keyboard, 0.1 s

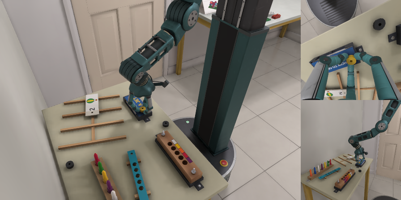R -38 636 670, -1 100 0, -40 0 -92, 19, tips 0 -17 152, 16 9 153, -16 9 152. Base. Camera 678, -1 66 75, 100 1 0

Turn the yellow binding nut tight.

> f1 e12 x15
